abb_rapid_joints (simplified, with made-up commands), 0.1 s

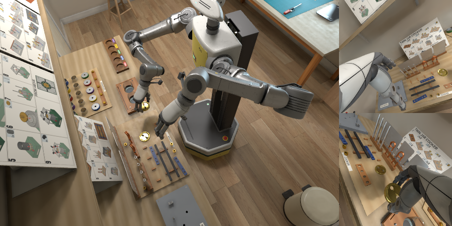R joints 68 30 -75 127 38 -82 72, 507 90 964, 0 0 -100, 80 60 0, 60, tips 12 13 134, 26 88 135, 7 89 135, -11 47 60. L joints 61 126 -30 135 104 -74 57, 423 441 1286, 0 0 -100, -96 -26 0, 104, tips 9 10 133, 25 -112 135, 6 -113 135, -11 -113 131. Torso joints 726. Base. Camera 495 854 2061, -9 -51 -85, -95 31 -8
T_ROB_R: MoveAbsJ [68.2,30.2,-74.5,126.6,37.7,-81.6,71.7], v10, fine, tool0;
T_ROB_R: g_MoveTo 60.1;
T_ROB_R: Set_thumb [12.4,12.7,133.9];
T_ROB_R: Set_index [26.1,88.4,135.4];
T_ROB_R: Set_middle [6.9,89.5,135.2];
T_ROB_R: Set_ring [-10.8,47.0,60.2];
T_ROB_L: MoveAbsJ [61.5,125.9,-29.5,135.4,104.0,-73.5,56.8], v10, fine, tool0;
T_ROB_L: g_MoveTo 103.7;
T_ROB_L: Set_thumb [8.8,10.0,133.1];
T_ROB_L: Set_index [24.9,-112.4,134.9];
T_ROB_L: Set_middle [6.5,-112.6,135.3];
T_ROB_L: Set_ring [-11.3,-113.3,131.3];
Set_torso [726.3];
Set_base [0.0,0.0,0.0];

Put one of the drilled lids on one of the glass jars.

T_ROB_R: MoveAbsJ [66.1,38.2,-72.9,129.6,39.6,-77.9,67.8], v400, fine, tool0;
T_ROB_R: g_MoveTo 45.3;
T_ROB_R: Set_thumb [12.4,31.7,131.9];
T_ROB_R: Set_index [25.0,79.6,135.1];
T_ROB_R: Set_middle [6.8,79.7,134.1];
T_ROB_R: Set_ring [-10.8,46.2,60.5];
T_ROB_L: MoveAbsJ [61.5,125.9,-29.6,135.5,103.9,-73.5,56.8], v10, fine, tool0;
